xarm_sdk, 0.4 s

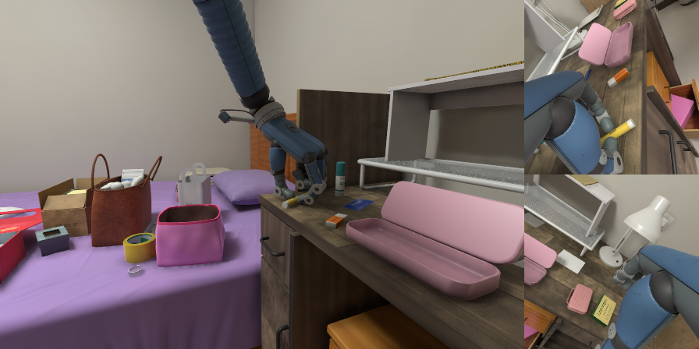R 597 65 1029, 0 0 -100, 100 0 0, 154, tips 26 -17 196, 37 167 199, 7 168 200, -22 168 194. L 716 684 754, 9 5 -99, -49 87 0, 0, tips 29 -55 176, 33 -91 178, 11 -70 119, -18 -65 106. Camera 403 134 941, 36 92 -18, 93 -36 -1
right.set_servo_cartesian([597.1, 65.1, 1029.5, -179.9, 0.1, 90.0])
right.set_gripper_position(850)
right.move_thumb(26.3, -17.3, 196.4)
right.move_index(37.1, 167.0, 198.5)
right.move_middle(7.0, 167.8, 199.6)
right.move_ring(-22.1, 168.4, 193.7)
left.set_servo_cartesian([716.1, 684.1, 754.2, -180.0, 6.1, -150.6])
left.set_gripper_position(0)
left.move_thumb(29.2, -54.6, 175.9)
left.move_index(32.9, -91.3, 178.3)
left.move_middle(10.7, -69.7, 118.9)
left.move_ring(-18.3, -64.7, 106.1)

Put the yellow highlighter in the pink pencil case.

right.set_servo_cartesian([597.4, 65.7, 1029.2, -179.9, 0.1, 90.0])
left.set_servo_cartesian([715.6, 684.1, 772.7, -180.0, 5.9, -150.1])
left.move_thumb(30.2, -58.6, 174.9)
left.move_index(33.9, -88.3, 177.3)
left.move_middle(10.8, -69.0, 110.1)
left.move_ring(-18.3, -64.7, 97.2)
